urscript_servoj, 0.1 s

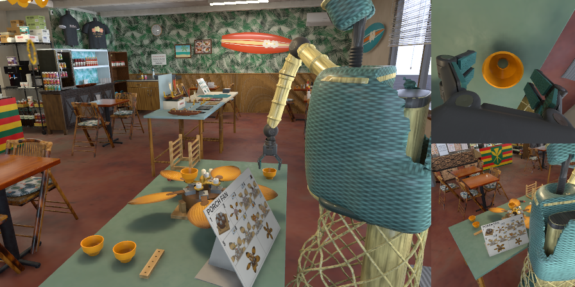R joints 126 26 -2 117 -63 -15 104, 593 -379 828, 0 1 -100, -90 -44 0, 102. Torso joints 725. Base. Camera -289 1186 1491, 62 -74 -27, -77 -64 -2
servoj([2.2031, 0.4457, -0.0310, 2.0394, -1.1024, -0.2556, 1.8198])
rq_move(22)
set_torso([0.725])
set_base([0.000, 0.000, 0.0000])

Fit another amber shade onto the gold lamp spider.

servoj([2.2014, 0.4401, -0.0312, 2.0408, -1.1018, -0.2515, 1.8239])
